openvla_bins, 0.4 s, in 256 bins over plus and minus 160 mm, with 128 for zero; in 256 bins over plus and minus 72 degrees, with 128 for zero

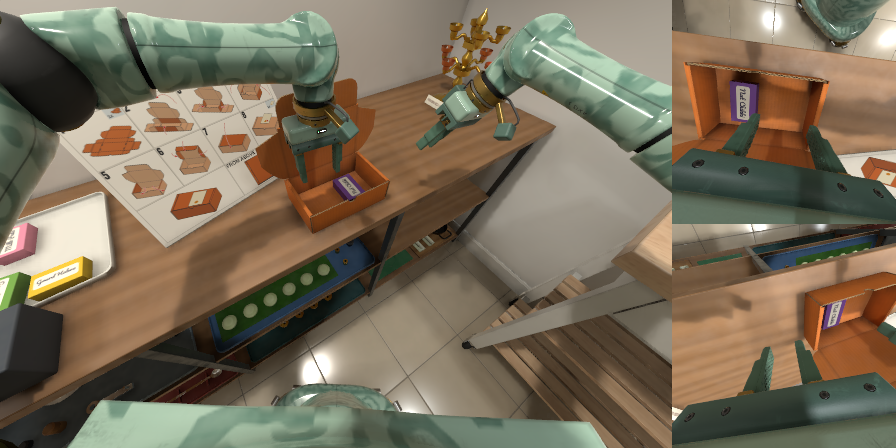R 212 -189 518, -43 35 83, -77 34 -54, 31. L -34 -115 482, 1 58 82, -90 35 -24, 66. Base. Head 2 54. Camera 444, 0 -59 -81

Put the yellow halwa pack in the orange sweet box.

128 128 128 128 128 128 72 52 171 96 128 136 139 152 128 128 128 128 128
